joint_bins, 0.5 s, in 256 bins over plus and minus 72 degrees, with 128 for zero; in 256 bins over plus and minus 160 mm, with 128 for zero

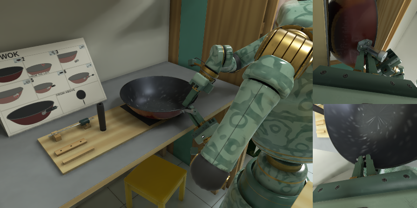R joints 58 1 -77 116 66 -114 -48, 363 134 99, 36 42 -84, 9 -91 -42, 9. L joints 25 41 -93 103 31 110 -2, 343 138 77, 80 -21 56, -54 15 83, 7. Torso joints 286. Base. Camera 24 830 537, 49 -71 -50, -82 -57 1

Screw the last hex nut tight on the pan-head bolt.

128 128 128 128 128 128 128 15 122 128 136 127 127 122 105 40 128 128 128 128
